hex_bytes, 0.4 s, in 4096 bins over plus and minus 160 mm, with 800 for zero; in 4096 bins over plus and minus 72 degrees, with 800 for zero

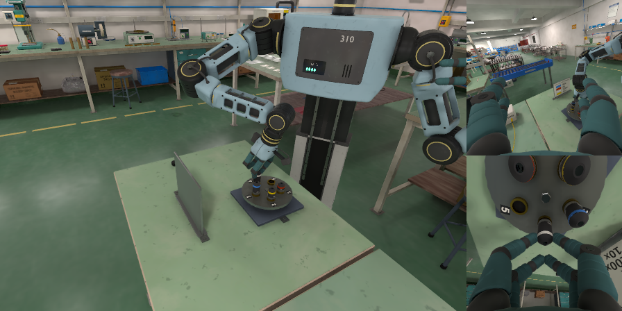R 80 495 742, -26 94 23, -66 0 -75, 18, tips 19 -16 131, 19 18 131, -19 6 127, -19 -6 127. L 452 120 513, -100 7 -2, -1 16 99, 112, tips 19 66 131, 19 -66 131, -19 -66 131, -19 66 131. Base. Camera 596, 1 51 86, 100 -2 0

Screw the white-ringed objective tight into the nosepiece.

8447627E29F67F8D3CF87800800800800800800800800800800800800800800800800800800000800800800800800800800800800800800800800800800
